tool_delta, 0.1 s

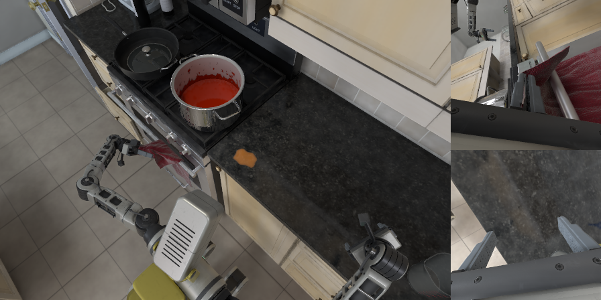R 365 882 206, 18 87 46, 82 -39 42, 99. L -402 1176 661, 92 -1 -39, 24 80 54, 2. Camera 1996, -4 86 50, 100 5 0

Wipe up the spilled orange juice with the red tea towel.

R507509480 L487482500500500500498
